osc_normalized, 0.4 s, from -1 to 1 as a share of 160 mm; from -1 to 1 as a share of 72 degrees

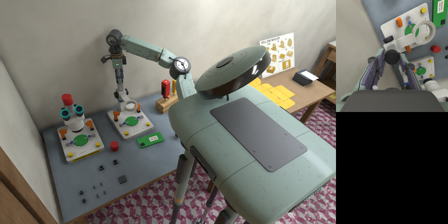R 768 157 268, -1 -1 -100, -94 35 1, 37. Base. Camera -263 492 1036, 60 -40 -69, -50 -86 6

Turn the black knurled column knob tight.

[0.000, -0.001, -0.001, -0.001, 0.005, 0.062, 0.22, 0.000, 0.000, 0.000]
